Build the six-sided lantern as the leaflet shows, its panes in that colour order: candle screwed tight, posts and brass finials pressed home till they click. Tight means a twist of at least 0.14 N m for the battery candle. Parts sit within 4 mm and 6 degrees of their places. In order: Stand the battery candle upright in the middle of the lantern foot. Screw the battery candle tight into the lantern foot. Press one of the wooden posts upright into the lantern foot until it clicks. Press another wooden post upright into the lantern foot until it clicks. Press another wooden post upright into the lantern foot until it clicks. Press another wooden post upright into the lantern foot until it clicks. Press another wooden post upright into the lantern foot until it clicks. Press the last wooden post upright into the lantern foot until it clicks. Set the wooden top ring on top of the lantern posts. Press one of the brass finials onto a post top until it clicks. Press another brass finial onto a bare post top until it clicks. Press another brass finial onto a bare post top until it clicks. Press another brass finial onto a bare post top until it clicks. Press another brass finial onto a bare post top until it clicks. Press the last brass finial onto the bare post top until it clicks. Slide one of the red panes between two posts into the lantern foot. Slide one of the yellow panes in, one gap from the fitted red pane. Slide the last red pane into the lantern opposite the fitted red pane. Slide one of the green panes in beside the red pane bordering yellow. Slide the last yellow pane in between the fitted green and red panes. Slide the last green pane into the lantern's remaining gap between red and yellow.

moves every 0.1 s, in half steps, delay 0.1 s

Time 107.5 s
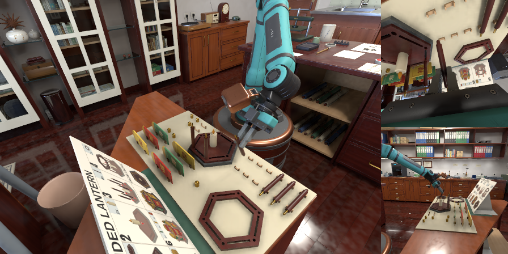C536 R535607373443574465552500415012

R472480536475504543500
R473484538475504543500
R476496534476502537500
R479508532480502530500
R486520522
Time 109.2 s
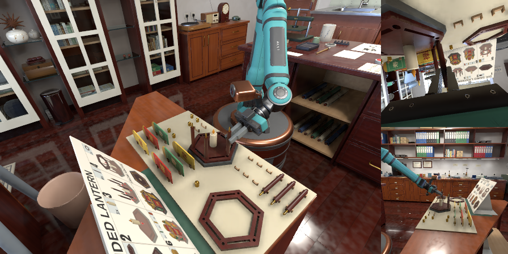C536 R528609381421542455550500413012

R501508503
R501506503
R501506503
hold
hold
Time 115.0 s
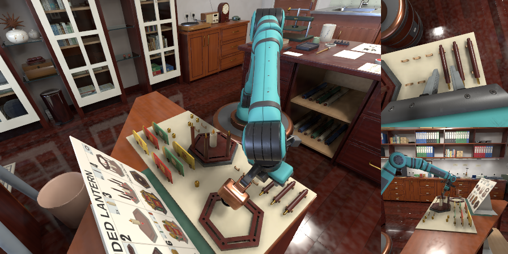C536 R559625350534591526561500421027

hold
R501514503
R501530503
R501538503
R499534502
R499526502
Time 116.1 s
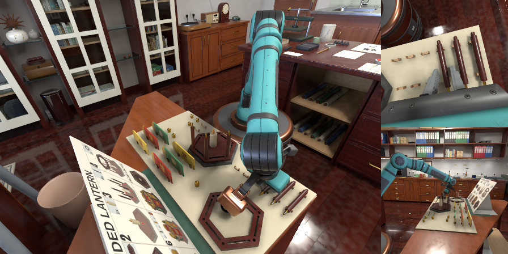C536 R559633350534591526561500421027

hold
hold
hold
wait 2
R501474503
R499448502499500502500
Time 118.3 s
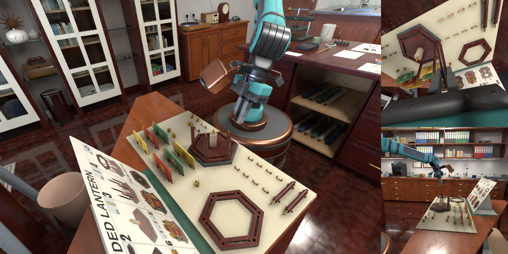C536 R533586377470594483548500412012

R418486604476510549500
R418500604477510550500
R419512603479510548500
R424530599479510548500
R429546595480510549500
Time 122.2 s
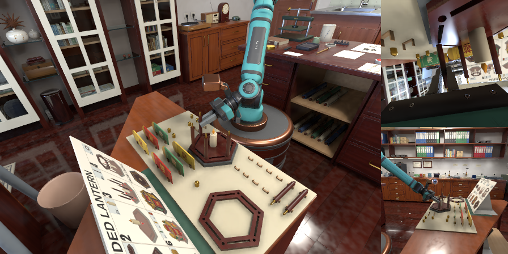C536 R504613414414542469534500406013

hold
hold
R501492503498500499515
hold
hold
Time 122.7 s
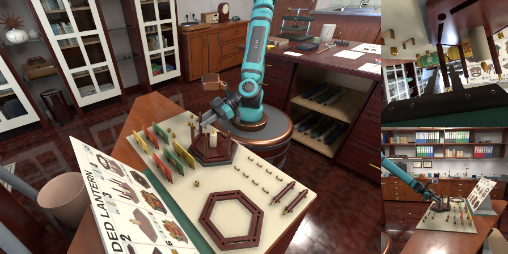C536 R504613414415543469534500406028

hold
R503498502
R516490508
R535480513
R551466514501498498500
R562456507503498492500
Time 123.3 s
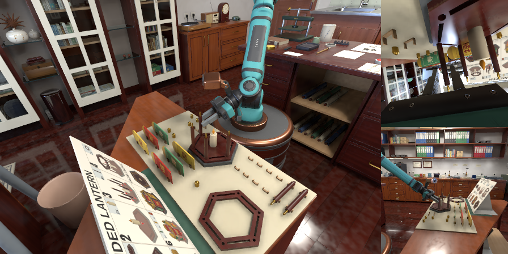C536 R506612414415543469534500406028

R569456485507496481500
R573464461512494470500
R572476440516492460500
R569486426518490454500
R568494420519490453500
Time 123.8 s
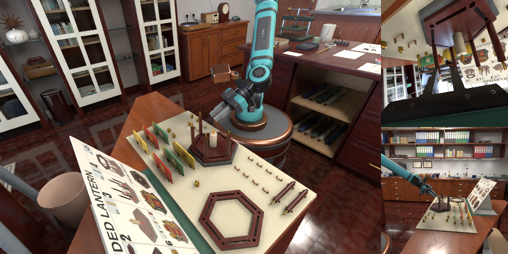C536 R519605411422555470536500407028

R565500418519488453500
R563504417520488454500
R560506418520488454500
R560508418520490454500
R558510418522490455500
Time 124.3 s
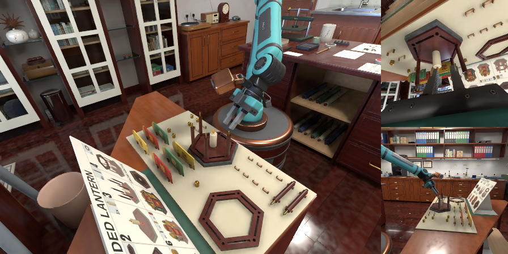C536 R531605395445580475543501409028

R558512418522490455500
R558514418522490455500
R555516419524490456500
R555516419524490456500
R552516419525490457500
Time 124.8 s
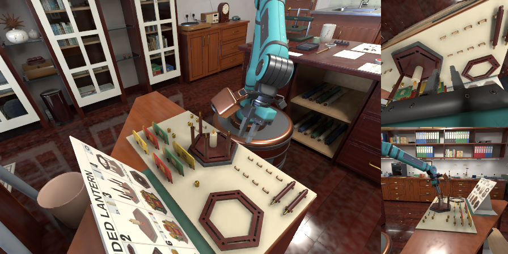C536 R542608378473595485549500413028

R554516420525490457500
R551518421525492457500
R550520423525492457500
R550522423527492458500
R549524424527490458500
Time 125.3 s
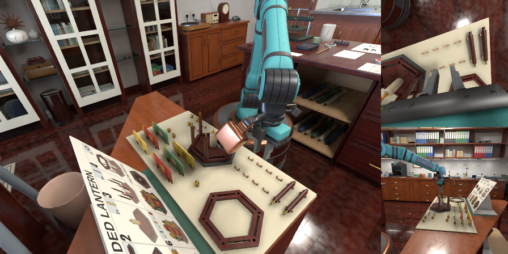C536 R553612362502600501554500416028

R547526423529490459500
R545530427529490459500
R538538434526492467500
R531546444519496474500
R521546464511498486500
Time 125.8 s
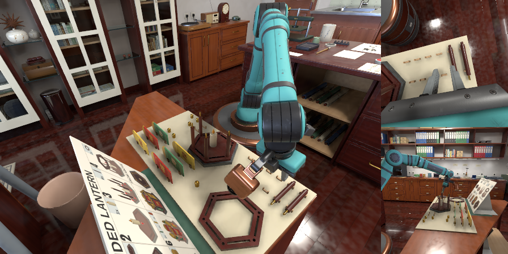C536 R562617347528594521560500420028

R512538482
R503524495502500497500
R500512500
hold
hold
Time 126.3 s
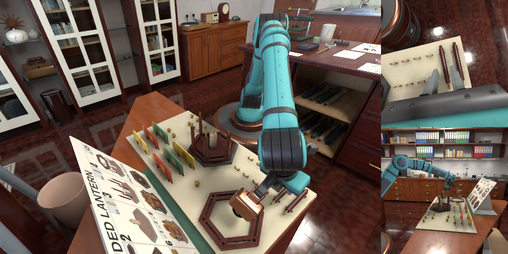C536 R565624342534591526561500421028

hold
hold
R501514503
R501530503
R501538503
R499534502
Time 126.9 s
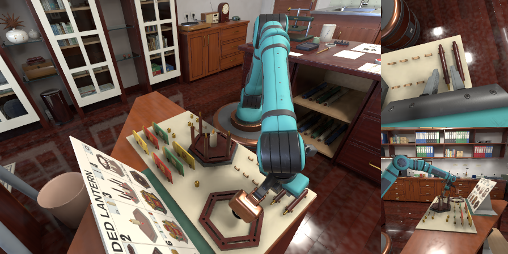C536 R565627342534591526561500421028

R498524503
R499518502
hold
R501504503
hold
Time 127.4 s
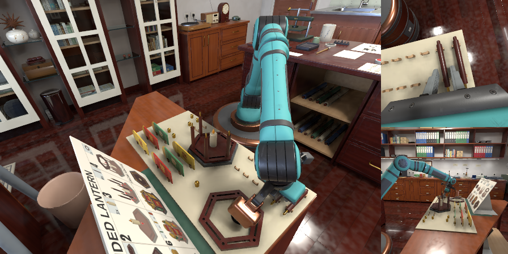C536 R565633342534591526561500421028

R501496503500500500472
hold
hold
hold
hold
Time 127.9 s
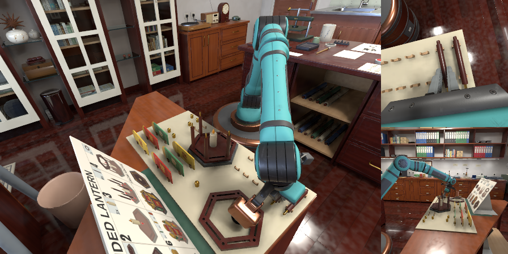C536 R565633342534591526561500421013

hold
R499476502
R498456506498500503500
R492436516491502511500
R486432529483502522500
R478438541475504531500
R473446549472504536500
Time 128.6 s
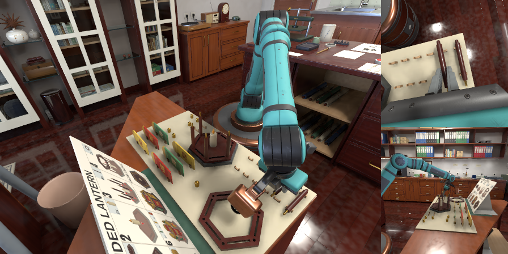C536 R564624344528594521560500420013

R470454554470504540500
R468460558468504542500
R468464560470504543500
R467466562470504543500
R467470562470504543500
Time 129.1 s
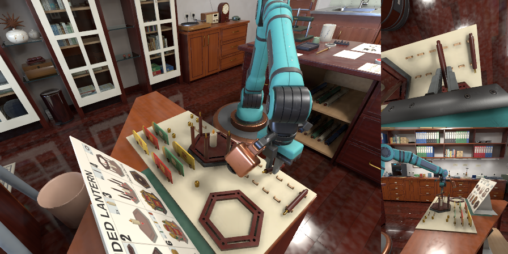C536 R558617354502600501558500418013

R468472565470504543500
R467472566470504543500
R467472566472504544500
R467474566472504544500
R467474566472504544500
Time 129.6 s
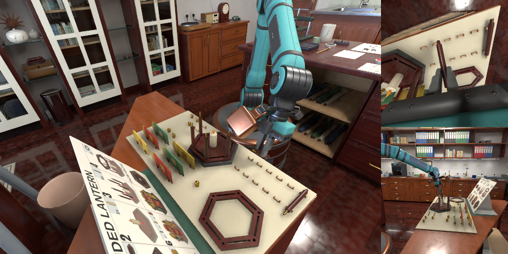C536 R551612367473595482555500417013

R468476568473504542500
R467474569473504542500
R467476569473504542500
R467478569472504544500
R469478570473504545500
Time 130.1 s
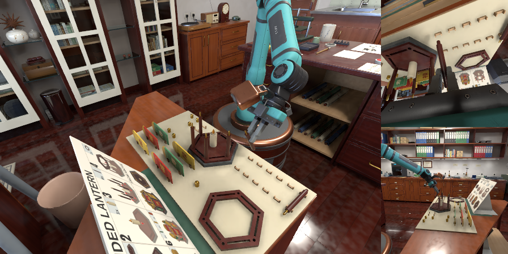C536 R544607380447578467553500415013

R469480570473504545500
R469482570475504543500
R472486570476504541500
R474496566479502536500
R478508560482502529500
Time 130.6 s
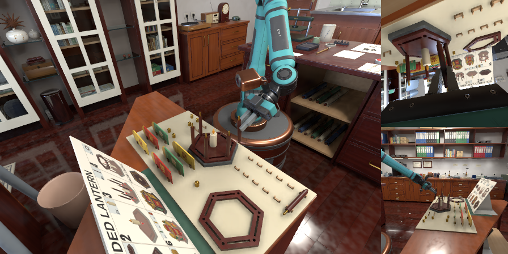C536 R538604393427553458550500413013

R483520544
R493524526
R497520512
R500512504501500503500
hold
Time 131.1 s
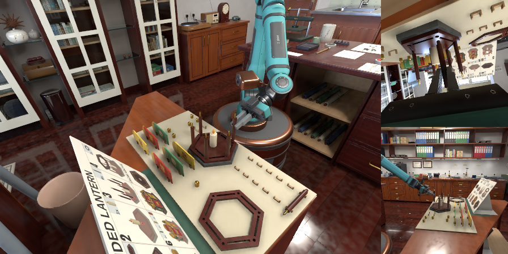C536 R536608400422543455550500413013

hold
R501498503500500500500
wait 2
R499498502
R499500502
R499504502
R501508503
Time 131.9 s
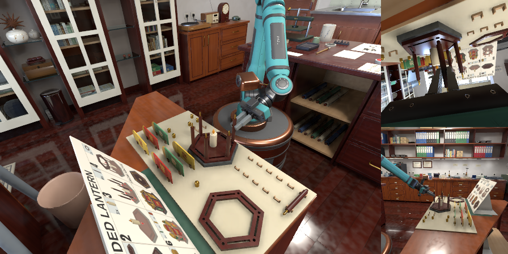C536 R536609400421543455550500413013

R501510503
R501510503
R501508503
R501508503
hold
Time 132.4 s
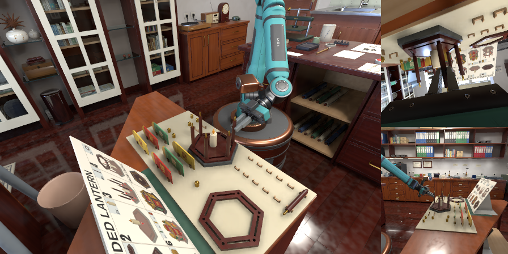C536 R536611400421542455550500413013

hold
R499498502501500498500
R499498502
hold
hold
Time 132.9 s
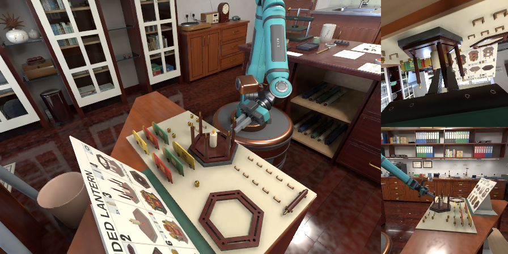C536 R536612400422543455550500413013

R501504503
R501510503
R501516503
R501516503
R501514503
hold
